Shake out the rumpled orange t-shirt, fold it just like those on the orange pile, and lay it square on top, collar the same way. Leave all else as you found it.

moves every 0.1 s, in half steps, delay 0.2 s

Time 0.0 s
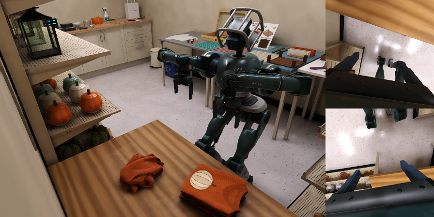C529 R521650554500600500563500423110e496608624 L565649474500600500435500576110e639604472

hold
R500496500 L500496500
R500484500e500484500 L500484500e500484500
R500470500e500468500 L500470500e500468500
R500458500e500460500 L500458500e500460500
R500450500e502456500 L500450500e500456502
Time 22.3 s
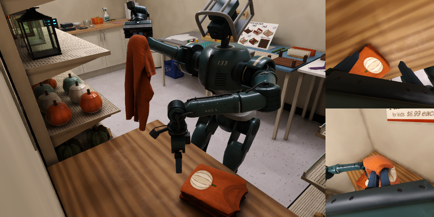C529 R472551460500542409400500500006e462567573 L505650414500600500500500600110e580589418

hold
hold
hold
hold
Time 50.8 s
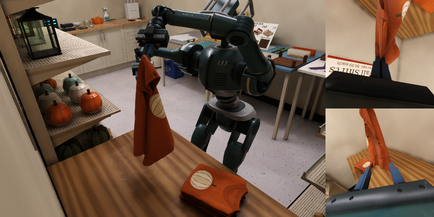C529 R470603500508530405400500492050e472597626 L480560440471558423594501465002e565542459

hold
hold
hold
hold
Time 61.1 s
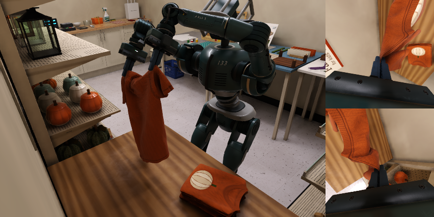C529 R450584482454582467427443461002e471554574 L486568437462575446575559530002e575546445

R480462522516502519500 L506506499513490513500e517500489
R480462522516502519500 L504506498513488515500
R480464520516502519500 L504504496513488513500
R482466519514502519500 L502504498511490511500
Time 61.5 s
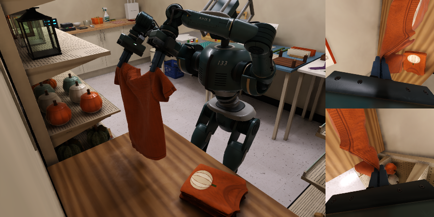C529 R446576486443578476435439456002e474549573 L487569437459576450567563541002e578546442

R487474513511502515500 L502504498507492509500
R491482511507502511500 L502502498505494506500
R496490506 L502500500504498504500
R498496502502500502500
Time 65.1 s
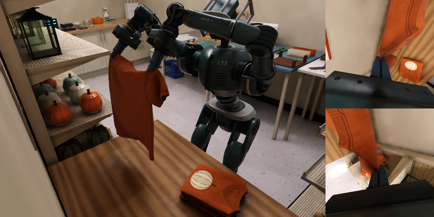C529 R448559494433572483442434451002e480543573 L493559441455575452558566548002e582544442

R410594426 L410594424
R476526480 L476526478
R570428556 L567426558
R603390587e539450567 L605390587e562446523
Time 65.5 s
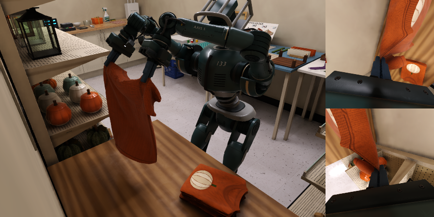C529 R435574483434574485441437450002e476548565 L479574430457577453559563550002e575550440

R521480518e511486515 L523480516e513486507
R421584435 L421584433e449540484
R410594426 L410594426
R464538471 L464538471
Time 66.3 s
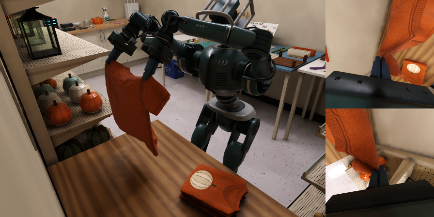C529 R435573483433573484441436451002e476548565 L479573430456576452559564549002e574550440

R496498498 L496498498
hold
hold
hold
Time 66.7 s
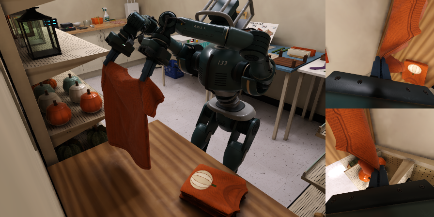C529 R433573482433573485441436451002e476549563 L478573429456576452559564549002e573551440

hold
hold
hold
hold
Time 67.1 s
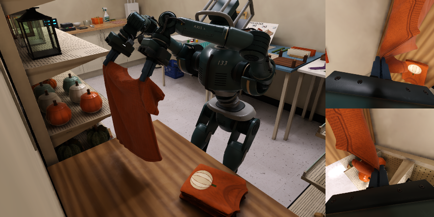C529 R433573482433573485441436451002e476549563 L478573429456576452559564549002e573551440

hold
hold
hold
hold
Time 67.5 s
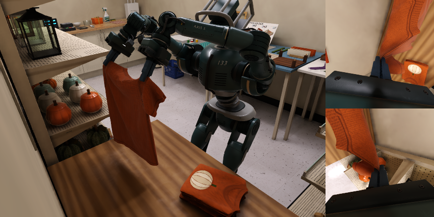C529 R433573482433573485441436451002e476549563 L478573429456576452559564549002e573551440

hold
hold
hold
hold
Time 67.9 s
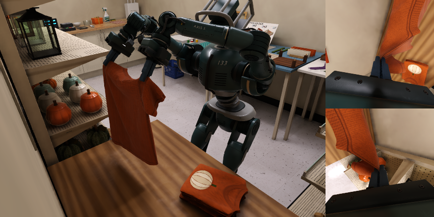C529 R433573482433573485441436451002e476549563 L478573429456576452559564549002e573551440

hold
hold
hold
hold
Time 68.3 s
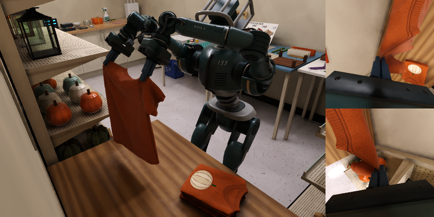C529 R433573482433573485441436451002e476549563 L478573429456576452559564549002e573551440

hold
hold
hold
hold
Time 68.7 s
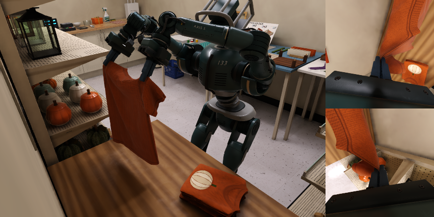C529 R433574482433573485441436451002e476549563 L478573429456576452559564549002e573551440

hold
hold
hold
hold
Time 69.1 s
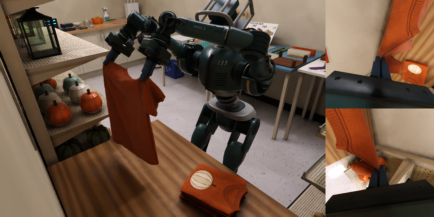C529 R433574482433573485441436451002e476549563 L478573429456576452559564549002e573551440

hold
hold
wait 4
R493502493498500502500 L493502493498500502500
R485506489498500504500 L483506487498500504500
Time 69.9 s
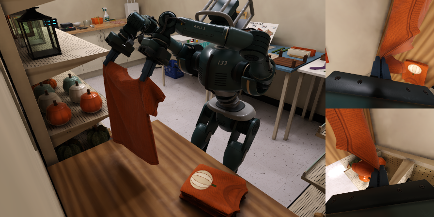C529 R433573482433573484441436451002e476549563 L478573429456576452559564549002e573551440

R474510480496502506500 L470512477496500506500
R466514473493502507500 L462514471493502507500
R460516471493502507500 L457514466493502509500
R456516468493502509500 L453516464493502509500e476516504
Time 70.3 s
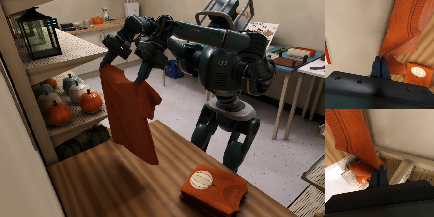C529 R428576478430570483443432453002e475551560 L472576424453573450557568546002e570554440

R457514466493502509500 L451516464493502509500
R456514468491502509500 L453516464493502509500
R456516468491502509500 L453516464493502509500
R458516468493502509500 L453516464493502509500
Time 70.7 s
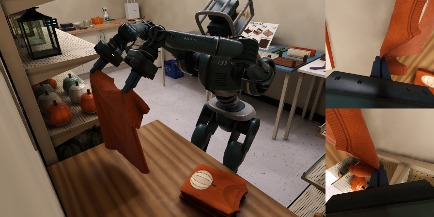C529 R417579470425563480448425459002e474555554 L460580415447567447552574542002e563558441

R460516471493502509500 L455516466493502509500
R462518471491502509500 L458516468491502511500
R472522480493502509500 L468522477493502509500
R483528489495500508500 L481528486496502506500
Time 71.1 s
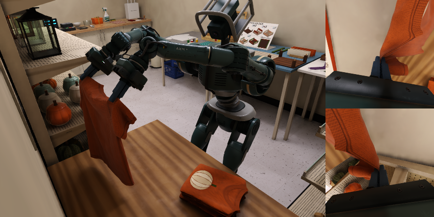C529 R409583464421558479451421463002e474560547 L452583408442560445548580537002e557565442

R500536500 L498534500e509504489
R513540513 L513540511e519496484
R522544522500502498500 L525544518
R528544524502502498500 L528546522502500498500
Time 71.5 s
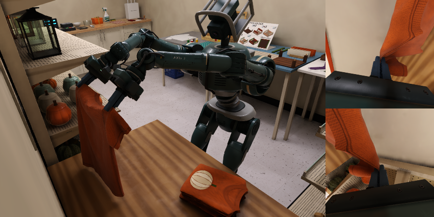C529 R409591463419555477454418465002e471562549 L450591408440558444546582535002e558566440

R532544527504500496500 L532546525502500496500
R534542529504502496500e494492524 L534544527502498494500
R534542531504502496500e496492522 L536540529502498494500
R536542531504502496500 L536540531500498494500
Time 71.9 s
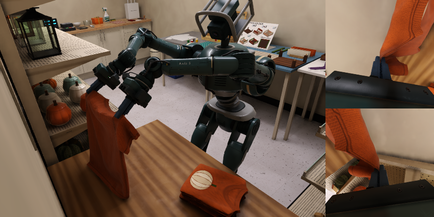C529 R415601469420557480452420464002e469562555 L457601413442560445548580536002e564566435

R536540531504502496500 L538540529500496494500
R536538529504502496500 L536538529502498494500
R536540531504502496500 L536540529502498494500e512494495
R536540531504502496500 L536542529502498494500
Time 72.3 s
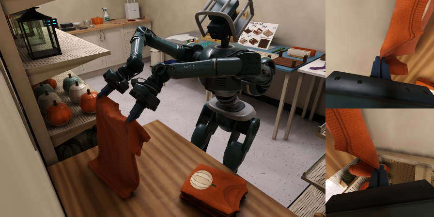C529 R423610476422560482450422462002e468561559 L465610420445563444551578538002e567566432

R536540531504502496500 L538540529500498494500
R536540529506502497500 L536540529500498494500
R536542531506502497500 L536540529502496494500
R536540531504502496500 L538542529502496494500
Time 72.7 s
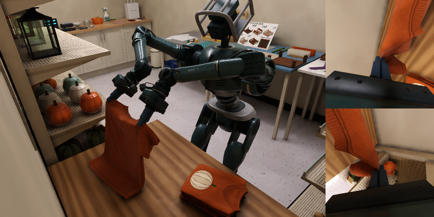C529 R431619483423562485447425460002e467562562 L473619427449565444553575539002e569565431

R536540531504502496500 L538542531502498494500
R536540531504502496500e500500500 L538540531502498494500e500500500
R536540531504502496500 L536540529502498494500e498498502
R538538529504502496500 L536540529500498494500
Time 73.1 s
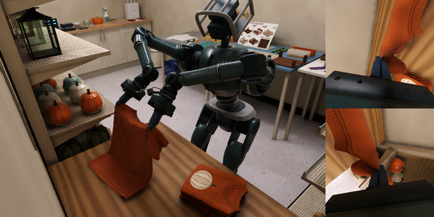C529 R439628490424564488445428458002e466563564 L482628433453568444555572542002e570566430

R538542531506502497500 L538542529500498494500
R536540531506502497500 L536540529502498494500
R536540531506502497500 L536540529503498492500
R536540531506502497500 L538540531503498492500
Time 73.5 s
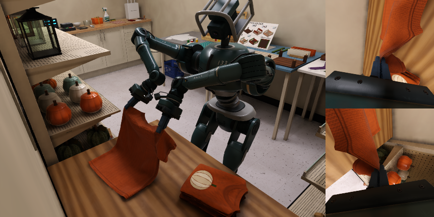C529 R447636496426567492443431456002e465564563 L489637440456571444557570543002e569568430

R536540529506502495500 L538540531503498492500
R536540529506502495500 L536540529503498492500
R536542531506502497500 L536542529503498492500e486510505
R536540531506502497500 L538542529502498494500e483510507
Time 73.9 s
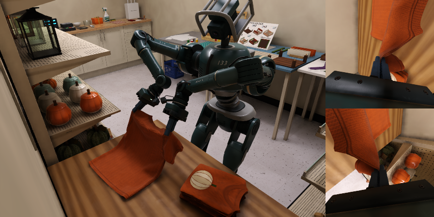C529 R456645503428569496440435454002e464567561 L498646447461574445561565545002e566571430

R536540531506504495500 L538540529502498494500
R536540531506502497500 L536540529503498492500
R536538529506502497500 L534538529503498492500
R530532527504502496500e501514482 L530532525502498494500
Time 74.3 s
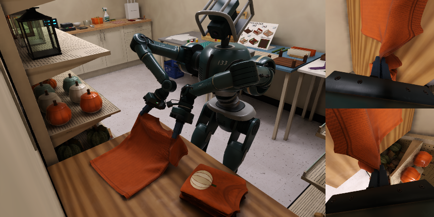C529 R464655510430571500437438452002e463571557 L506655453466577446563562547002e563574432

R522526520504502496500 L524526520
R517518513 L517518513500500496500
R509510507 L507510507
L502502502
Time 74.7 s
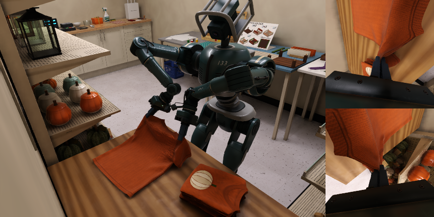C529 R469660515431573503435441452002e464574554 L511661458469578446565559548002e560577433

R500500500
hold
L500500500
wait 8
R504500498 L504498496
R508502495502500500500 L509498493
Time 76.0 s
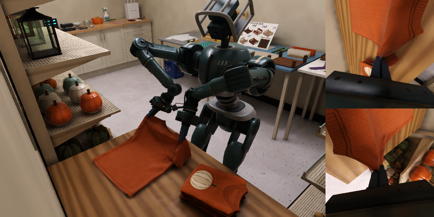C529 R469661515431573503435441452002e464575553 L512661458469578446565559548002e559577433

R513504489 L513496491
R517504487502502498500 L517496489
R519506488504502498500 L521496486502498498500
R519506486504502500500 L521494484
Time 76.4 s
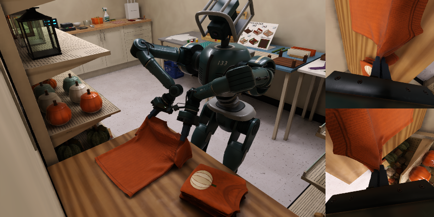C529 R473662513432573505435442451002e465576550 L515660456469579447565559548002e562577431

R519508486 L521496488e521488490
R521510490502502500500 L519496490e517488493
R519514494 L517496493500500498500
R516516495504500498500 L516500497
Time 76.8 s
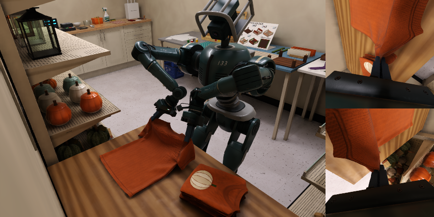C529 R476663510431572507434443451002e467578543 L519659454470579447565558549002e567575428

R514520499504502498500 L514502499502500498500
R516522501 L512502503502500498500
R514524503502500498500 L512502505
R514524503504500498500 L512502505502500498500
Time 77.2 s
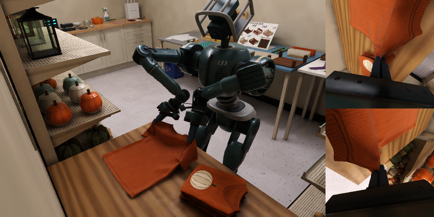C529 R480667510432573509434444451002e468582539 L522659453470580448566557550002e569574427

R514522503 L512502505502500496500
R512522503502502500500 L510502505
R508516503 L506502504
R506512502502500498500 L504502502
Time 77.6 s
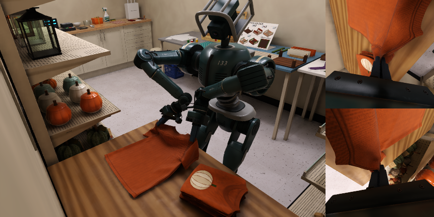C529 R483673510432573511433445450002e470586535 L524660455472581449567555550002e569575427

hold
L502500500
hold
hold
hold
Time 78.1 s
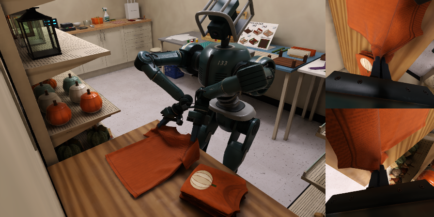C529 R484674510433573511433446449002e470588534 L525660455472581449567555550002e569575427

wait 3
R500502502 L500504502500500498500
R498504506 L500508506
R497506510 L499512510500498498500
R497508512498500498500 L499516514498498496500
R497508514498498496500 L499518516498498496500
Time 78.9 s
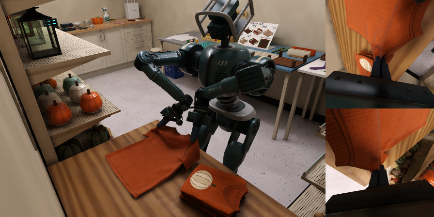C529 R483675512433573511433446449002e469588535 L525662456473581449567554551002e567576428

R497510518 L499520518498498496500
R496510520500498498500 L499520518
R496510520498498496500 L499518518500500496500
R496508522 L498516520500498496500
